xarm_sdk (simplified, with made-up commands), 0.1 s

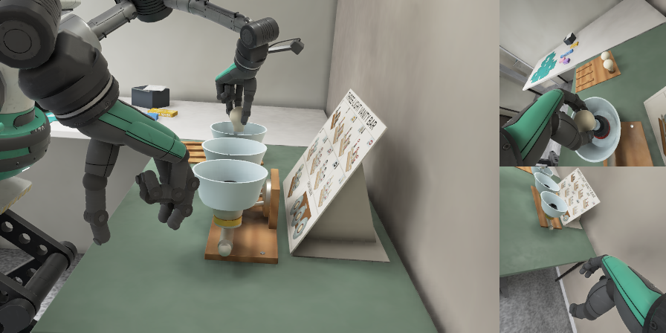R 424 -441 232, 1 -1 -100, 74 67 0, 62, tips 14 8 124, 23 85 125, 6 85 126, -10 40 66, -22 39 60. L 504 278 190, -1 0 -100, 44 -90 0, 34, tips 15 -21 124, 24 -70 125, 7 -70 125, -10 -42 56, -22 -42 51. Base. Camera 534 -945 457, 0 95 -30, 100 2 6
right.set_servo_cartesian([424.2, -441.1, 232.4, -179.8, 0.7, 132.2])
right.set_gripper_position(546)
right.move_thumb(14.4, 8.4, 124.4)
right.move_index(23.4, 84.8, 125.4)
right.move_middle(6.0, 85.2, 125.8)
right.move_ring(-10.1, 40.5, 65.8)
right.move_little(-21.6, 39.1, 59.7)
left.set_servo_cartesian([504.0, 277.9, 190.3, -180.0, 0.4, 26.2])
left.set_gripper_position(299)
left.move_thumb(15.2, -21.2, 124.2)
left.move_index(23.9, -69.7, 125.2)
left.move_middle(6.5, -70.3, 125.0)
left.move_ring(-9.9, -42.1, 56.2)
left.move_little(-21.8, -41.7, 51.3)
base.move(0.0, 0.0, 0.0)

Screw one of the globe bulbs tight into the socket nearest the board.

right.set_servo_cartesian([424.0, -441.0, 232.3, -179.8, 0.7, 132.2])
right.set_gripper_position(547)
right.move_thumb(14.5, 8.5, 124.4)
right.move_index(23.4, 85.0, 125.3)
right.move_middle(6.0, 85.4, 125.8)
right.move_ring(-10.2, 40.8, 65.2)
right.move_little(-20.6, 39.4, 59.9)
left.set_servo_cartesian([504.3, 277.8, 182.3, -180.0, 0.4, 26.2])
left.set_gripper_position(162)
left.move_thumb(16.1, -37.3, 120.4)
left.move_index(22.7, -59.9, 123.2)
left.move_middle(6.3, -62.5, 122.8)
left.move_ring(-10.0, -42.3, 55.9)
left.move_little(-21.1, -40.8, 51.9)
